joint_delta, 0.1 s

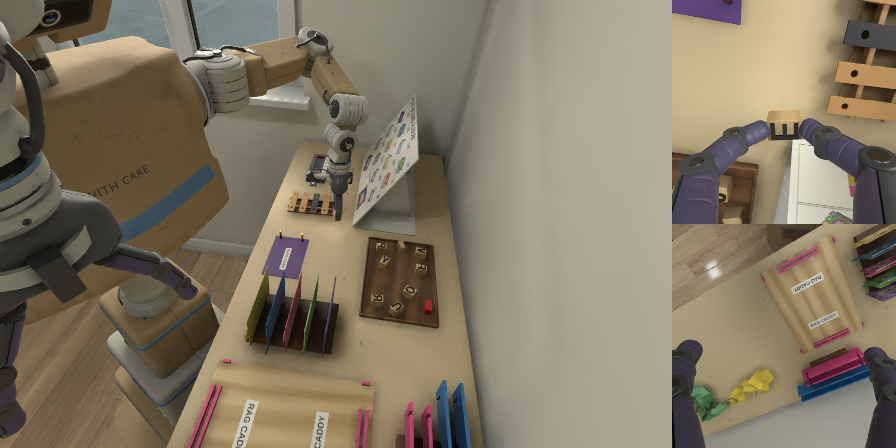R joints 149 -6 -131 67 -84 70 52, 388 -130 457, 0 0 -100, 0 100 0, 126, tips 0 -74 146, 0 74 147. L joints 91 99 -115 127 -70 -14 67, 172 486 74, 1 -1 -100, -66 75 -1, 22, tips 0 20 146, 0 -19 146. Torso joints 549. Base. Camera 620 -137 737, -43 59 -68, 79 61 4

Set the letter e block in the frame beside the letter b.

R497503504502500494503500 L499606507458501518122485t500488496i500520492 T501 B500500500
